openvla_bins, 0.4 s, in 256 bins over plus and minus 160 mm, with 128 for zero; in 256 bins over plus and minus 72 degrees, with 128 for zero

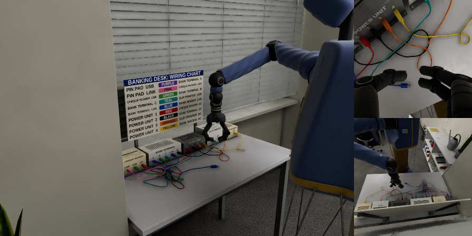R 230 136 1643, 3 98 22, 100 -4 4, 25, tips 0 -24 158, 15 23 160, -15 23 160. Camera 721, -2 -96 -29

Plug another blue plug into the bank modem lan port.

123 142 102 127 78 112 42 128 128 128 128 128 128 128 128 128
